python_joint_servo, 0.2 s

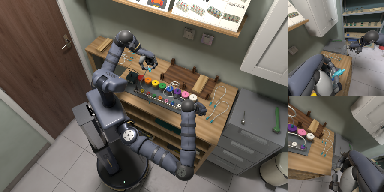R joints 106 68 -69 118 85 -94 37, 469 -296 1199, 1 -10 -100, 99 16 -1, 9, tips 18 30 105, 18 64 106, 6 44 73, -10 40 65, -22 39 59. L joints 127 24 -51 99 108 -98 81, 317 -14 1419, -15 -40 -90, -94 34 0, 1, tips 19 -35 106, 19 -57 107, 6 -45 63, -10 -43 56, -22 -42 51. Torso joints 697. Base. Camera -63 -646 2204, 27 51 -81, 86 -50 -3
right.servo_j([1.849, 1.187, -1.205, 2.052, 1.475, -1.640, 0.648])
right.gripper.move(0.009)
right.move_thumb(0.018, 0.030, 0.105)
right.move_index(0.018, 0.064, 0.106)
right.move_middle(0.006, 0.044, 0.073)
right.move_ring(-0.010, 0.040, 0.065)
right.move_little(-0.022, 0.039, 0.059)
left.servo_j([2.210, 0.415, -0.891, 1.725, 1.879, -1.710, 1.418])
left.gripper.move(0.001)
left.move_thumb(0.019, -0.035, 0.106)
left.move_index(0.019, -0.057, 0.107)
left.move_middle(0.006, -0.045, 0.063)
left.move_ring(-0.010, -0.043, 0.056)
left.move_little(-0.022, -0.042, 0.051)
torso.move(0.697)
base.move(0.000, 0.000, 0.000)

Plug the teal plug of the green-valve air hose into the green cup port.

right.servo_j([1.769, 1.074, -1.256, 2.008, 1.354, -1.537, 0.521])
right.gripper.move(0.007)
right.move_thumb(0.018, 0.030, 0.106)
right.move_index(0.018, 0.063, 0.107)
right.move_middle(0.006, 0.044, 0.074)
right.move_ring(-0.010, 0.040, 0.066)
right.move_little(-0.021, 0.039, 0.059)
left.servo_j([2.210, 0.414, -0.891, 1.725, 1.879, -1.710, 1.418])
left.gripper.move(0.000)
left.move_thumb(0.021, -0.051, 0.096)
left.move_index(0.022, -0.041, 0.098)
